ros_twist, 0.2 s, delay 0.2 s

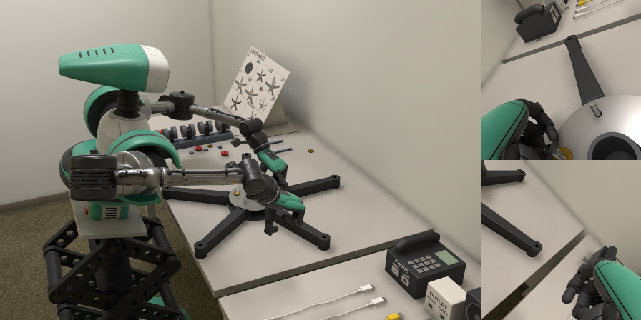R 354 -456 183, 0 0 -100, 96 27 0, 17, tips 16 24 106, 17 69 108, 6 44 75, -10 40 67, -19 34 62. L 502 -61 41, -11 -11 -99, -50 87 -4, 24, tips 17 -18 106, 17 -71 107, 6 -44 74, -10 -40 66, -22 -40 57. Base. Camera -128 -1450 954, 31 83 -46, 93 -37 -3

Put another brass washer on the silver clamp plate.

right_twist: {linear: {x: 0.000, y: 0.000, z: 0.000}, angular: {x: 0.00, y: 0.00, z: 0.00}}
right_gripper: {position: 0.017}
right_thumb: {thumb_x: 0.000, thumb_y: 0.000, thumb_z: 0.000}
right_index: {index_x: 0.000, index_y: 0.000, index_z: 0.000}
right_middle: {middle_x: 0.000, middle_y: 0.000, middle_z: 0.000}
right_ring: {ring_x: 0.000, ring_y: 0.000, ring_z: 0.000}
right_little: {little_x: 0.000, little_y: 0.000, little_z: 0.000}
left_twist: {linear: {x: -0.002, y: -0.003, z: 0.107}, angular: {x: 0.27, y: -0.29, z: -0.01}}
left_gripper: {position: 0.021}
left_thumb: {thumb_x: 0.000, thumb_y: 0.000, thumb_z: 0.000}
left_index: {index_x: 0.000, index_y: 0.000, index_z: 0.000}
left_middle: {middle_x: 0.000, middle_y: 0.000, middle_z: 0.000}
left_ring: {ring_x: 0.000, ring_y: 0.000, ring_z: 0.000}
left_little: {little_x: 0.001, little_y: 0.003, little_z: 0.005}
cmd_vel: {linear: {x: 0.000, y: 0.000}, angular: {z: 0.00}}
